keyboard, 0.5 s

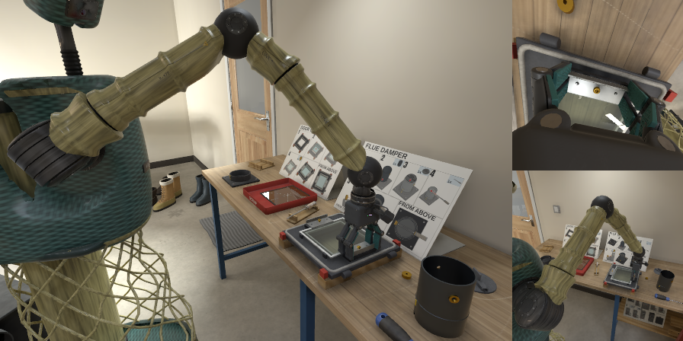R 271 501 711, 0 100 0, -90 0 -43, 90. Base. Camera 568, -2 33 94, 100 6 0

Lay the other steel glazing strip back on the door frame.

> f1 z14
